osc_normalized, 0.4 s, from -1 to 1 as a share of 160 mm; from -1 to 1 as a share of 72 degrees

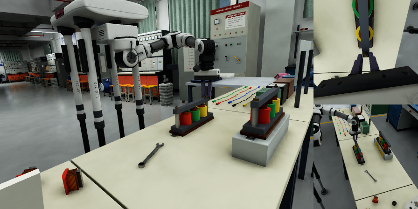R 629 181 126, 0 0 -100, -98 -19 0, 19. Base. Camera 1083 -609 312, -70 67 -25, 71 70 -7

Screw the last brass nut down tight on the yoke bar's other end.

[0.000, 0.000, 0.000, 0.000, 0.000, -0.003, 0.99, 0.000, 0.000, 0.000]
